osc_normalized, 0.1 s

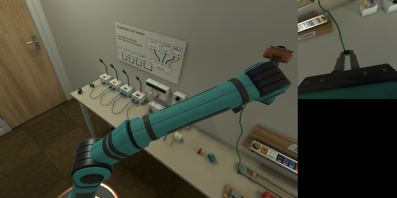R 785 -324 541, 76 8 -65, -11 99 -1, 16. Base. Camera 180 -367 880, 53 54 -65, 74 -67 5

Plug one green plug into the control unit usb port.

[-0.034, 0.023, -0.010, -0.001, -0.009, 0.116, 1.00, 0.000, 0.000, 0.000]
